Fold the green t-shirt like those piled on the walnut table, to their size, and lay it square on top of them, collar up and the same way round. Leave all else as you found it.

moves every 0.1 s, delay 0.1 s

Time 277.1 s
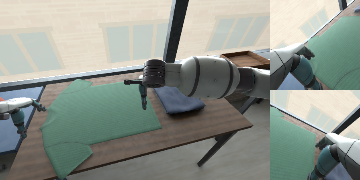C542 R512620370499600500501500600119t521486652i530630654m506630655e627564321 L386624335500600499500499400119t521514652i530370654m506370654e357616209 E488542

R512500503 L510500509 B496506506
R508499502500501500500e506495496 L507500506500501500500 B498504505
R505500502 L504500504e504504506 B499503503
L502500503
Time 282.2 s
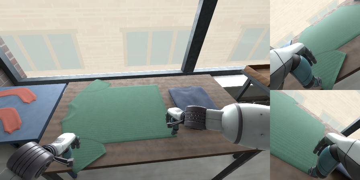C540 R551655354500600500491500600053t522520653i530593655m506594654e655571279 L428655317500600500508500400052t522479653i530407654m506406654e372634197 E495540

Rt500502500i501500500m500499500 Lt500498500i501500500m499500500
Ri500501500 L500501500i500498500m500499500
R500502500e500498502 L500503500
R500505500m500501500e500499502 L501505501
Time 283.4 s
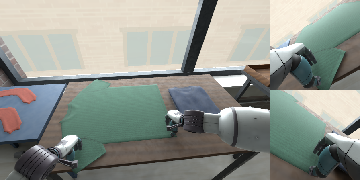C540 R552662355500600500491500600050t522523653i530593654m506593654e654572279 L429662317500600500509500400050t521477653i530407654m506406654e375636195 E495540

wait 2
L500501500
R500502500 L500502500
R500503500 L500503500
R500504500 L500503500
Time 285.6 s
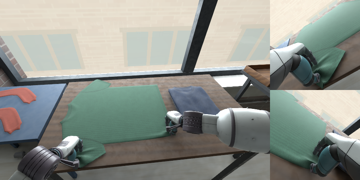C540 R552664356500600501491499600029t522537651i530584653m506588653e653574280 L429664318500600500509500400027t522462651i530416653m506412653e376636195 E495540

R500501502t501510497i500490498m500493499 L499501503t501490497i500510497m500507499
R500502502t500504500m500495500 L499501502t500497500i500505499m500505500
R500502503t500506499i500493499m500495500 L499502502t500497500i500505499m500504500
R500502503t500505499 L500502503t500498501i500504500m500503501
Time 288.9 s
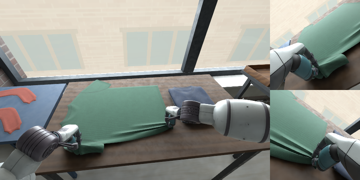C540 R551661362501600493491507599000t522551651i529570654m506568653e651572284 L428652326500600494509494401000t522447651i532431654m506434652e374637212 E495540

R500494506495500499500 L498475520495500499500
R500494507495500499500 L498476523495500500500
R501494508495500499500 L497478526495500500500m501504498
R500495508495500500500 L497480529495500500500
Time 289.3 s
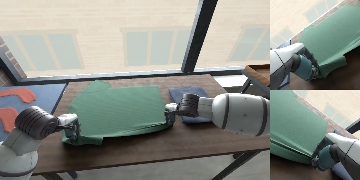C540 R551658364501599487491514599000t522551651i529570654m506568653e650571287 L427642333501599487509487401000t522447651i532431654m506434652e374636228 E495540

R500496508495500500500 L497483530495500499500
R499496509495500499500 L497486531495500499500
R499497509495500499500 L497489532496500500500
R499498509496500500500 L497493532496500500500
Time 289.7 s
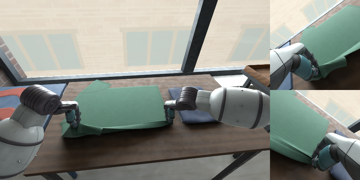C540 R551656367502598480491521597000t522551651i529570654m506568653e648570290 L426634345502598480509480402000t523447651i532431654m506434652e377633246 E495540

R499499508496500500500 L497495531496500500500
R499499508496500500500 L498498529496500499500
R500500508497500499500 L498500527497500499500
R500501507497501499500e495497508 L497502524498500500500
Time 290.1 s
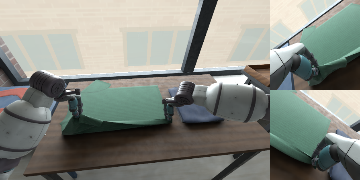C540 R551656370502596473491527596000t522551651i529570654m506568653e645570294 L425632358502596473508473404000t522447651i532431654m506434652e380629259 E495540

R499501506497500500500 L497503522498500500500
R499500505498500500500 L498503518498500500500
R500500504498500500500 L499503515
R501501502
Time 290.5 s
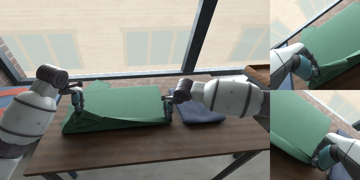C540 R551656372503595470492530595000t522551651i529570654m506568653e643569296 L424633366502595469508469405000t522447651i532431654m506434652e383626267 E495540

R501501501 L500501503
R500500500
hold
hold
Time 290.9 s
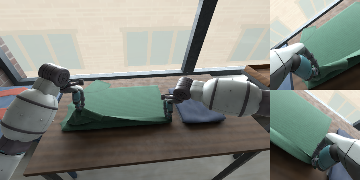C540 R551656373502595468492532595000t522551651i529570654m506568653e642569297 L424633369502595469508469405000t522447651i532431654m506434652e384626269 E495540

hold
hold
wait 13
R499500501 L499501504499500500500
R499500502 L499502509498499499500
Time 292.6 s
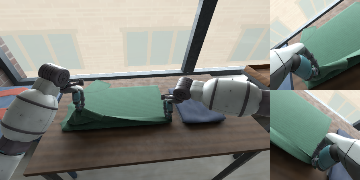C540 R551656373503595469492532595000t522551651i529570654m506568653e642569297 L424633369502595469508469405000t522447651i532431654m506434652e384626269 E495540

R499500504499499499500 L499505515497499499500
R499501505497499499500 L499507519497500500500
R499502507496500500500 L498510522497500500500
R500503507496501500500 L497512523497500500500
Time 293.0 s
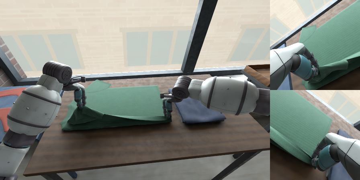C540 R550656374504594466492534594000t522551651i529570654m506568653e641569299 L424635375503594465508465407000t522447651i532431654m506434652e386624273 E495540

R500503507497500500500 L498515523497500500500
R499504507497500500500 L498516523497500500500
R499504507496500499500 L498519522497500500500
R499505506495500499500 L498521521497500500500
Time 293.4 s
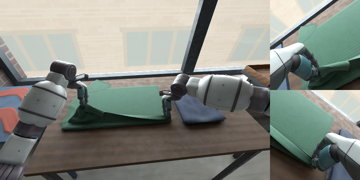C540 R550657377503592461492539592000t522551651i529570654m506568653e638570301 L423641384503592460508460409000t522447651i532431654m506434652e390622280 E495540

R500505506496500499500 L498523518497500499500
R500505504496500500500 L498522515497500500500
R500504504497500500500 L499522511497500500500
R500504503497500500500 L500521509497500500500
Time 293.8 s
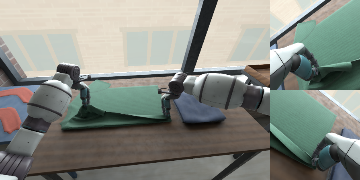C540 R550659379504589456492545589000t522551651i529570654m506568653e635571304 L422651391504589455508454411000t522447651i532431654m506434652e395620286 E495540

R500504502497500500500 L499519506497500500500
R500504501497500500500 L499518504498500500500
R500504501497500499500 L500516502499500500500
L500512501499500500500
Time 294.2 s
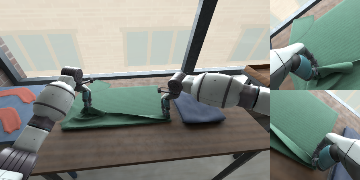C540 R550661379504588452492548587000t522551651i529570654m506568653e633572306 L422658393504587451508451413000t522447651i532431654m506434652e398619288 E495540

R500501500 L500506501
hold
hold
L500500499
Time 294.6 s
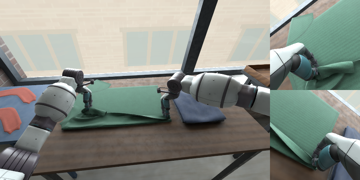C540 R550661380505587451493549587000t522551651i529570654m506568653e632572307 L422661394504587450508450414000t522447651i532431654m506434652e399619289 E495540

hold
hold
hold
R500500501502500501500t502520492i500484494m500495498 L500499501502500500500t502481492i498516493
R500499503504500501500t501512496i500489496m500498499 L500499502505500500500t501489496i498510496m500501500
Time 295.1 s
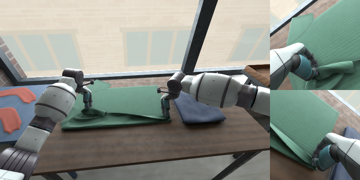C540 R550661380505587451493549587000t522551651i529570654m506568653e632572307 L422661394504587450508450414000t522447651i532431654m506434652e399620288 E495540

R500499503506500501500t500497501i500500499m500505501e505496496 L499499503507500501500t499504501i498499500m500494502
R499499503507500500500t499493502i500502501 L500499504507500501500t499509502i498497500
R500499503508500500500t499488502i500506501m500508502 L500499504508500501500t499514503i499494501m500490502
R500500502508500501500t499491501i500504501m500503501 L500501503508500500500t500510502i500496501m500497501
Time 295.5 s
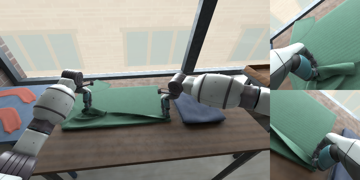C540 R550661382504591459492541591004t522547652i530571654m506572654e634572305 L422661396503591459508459409003t521452652i530429654m506429654e397622285 E495540

R500499503508500501500t500493500i500505500m500504500 L499499503508500500500t500507501i500495500m500496500
R500498503508500501500t500499500i500501500m500499500 L499498503508500500500t500501500i500499500m499500500
R499500503508500501500t500497500i500504500m500503500 L500500502508500501500t500503500i500496500m500496500
R499500503507500501500t500495500i500506500m500506500 L500500503508500501500t500506500i500494500m500493500
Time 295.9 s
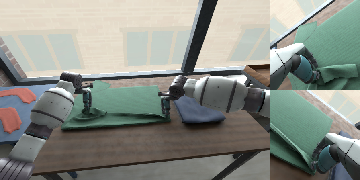C540 R550661383503595468492532594016t521539653i530576655m506576654e636572303 L422661397503595468508468406016t521460653i530424654m506425654e395624282 E495540

R499499503507500501500t500491500i500509500m500510500 L500499503507500501500t500509500i500491500m500490500
R500499502506499501500t500493500 L500499503506500500500m500493500
R501500501m500504500 L500499502504500500500
R500500501502500500500
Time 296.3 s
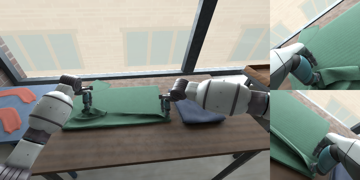C540 R549661385502597477491523597032t521532653i530584655m506584654e638572300 L422660399502597478508478403032t521468653i530416655m506416655e394627278 E495540

hold
hold
hold
hold
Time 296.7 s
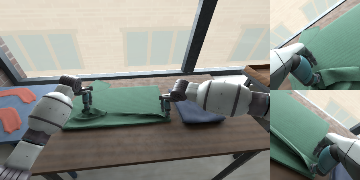C540 R549661385502598479491521597034t521531653i530585655m506585654e639573300 L422660399502598479508479403034t521469653i530415655m506415655e394627277 E495540

R500500502502500501500 L500500503502500500500
R500500504504500501500 L499501507505500500500
R500500506506500500500 L499502509506500501500
R500500508506500500500 L499501511507500501500
R499500510506500501500 L499501513507500501500
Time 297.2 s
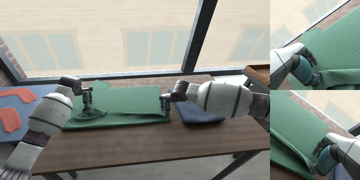C540 R549661387501599484491516598034t521531653i530585655m506585654e639573299 L421661402502599484508484402034t521469653i530415655m506415655e394628276 E495540

R499500511506500501500 L499501514506499501500
R499500512506500500500e499501502 L499501516506500500500
R499500513505500500500e498500503 L499500518505500500500
R499500515504500501500e496502504 L498500520504500500500
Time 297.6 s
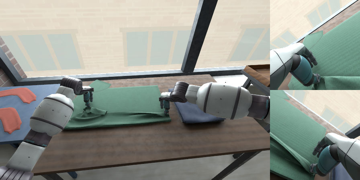C540 R549661391500600492491508599034t521531653i530585655m506585654e639574299 L421661408501600493509493401034t521469653i530415655m506415655e395628277 E495540

R499500517504500501500e495502504 L498499522504500501500
R499501518504500500500 L498500523503500501500
R499501518503501500500 L499500524503500500500
R498500518502500500500 L499499523503500500500
